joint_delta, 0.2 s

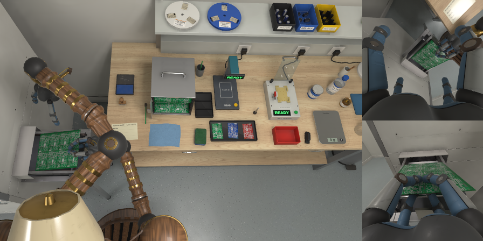R joints -59 8 39 98 69 -75 66, 543 235 68, 1 98 -20, 66 -15 -73, 7, tips 0 -14 178, 13 -1 178, 0 12 178, -14 0 179. L joints -47 96 81 98 -97 -99 39, 704 235 337, 0 0 -100, 0 -100 0, 195, tips 0 110 179, 110 0 179, 0 -110 179, -110 0 179. Torso joints 428. Camera 101 -229 1574, 38 -8 -92, -3 -100 7

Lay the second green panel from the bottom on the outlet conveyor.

R502505500499492494508517t500490501i512501500m500512500r489499500
